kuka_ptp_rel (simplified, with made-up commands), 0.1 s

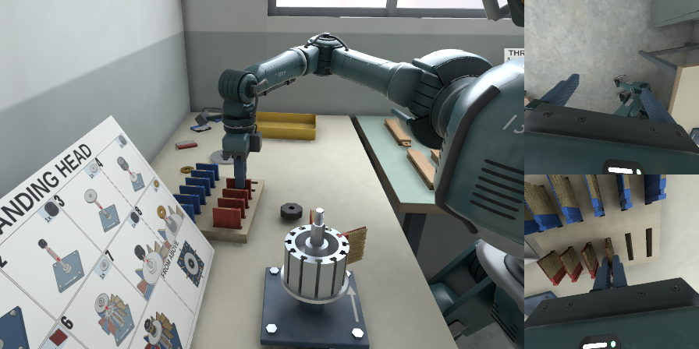R joints 106 62 -106 109 -84 86 -119, 430 -295 65, 0 0 -100, -27 -96 0, 6. L joints 140 25 66 116 50 70 94, -3 561 175, -1 0 -100, 84 -54 -1, 110. Torso joints 283. Base. Camera 472 428 449, -11 -88 -45, -99 12 0

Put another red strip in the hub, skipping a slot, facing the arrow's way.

R: PTP_REL {A1 1.15, A2 -0.04, A3 0.97, A4 -0.27, A5 1.15, A6 1.75, A7 -0.15}
R: GRIP(0.0)
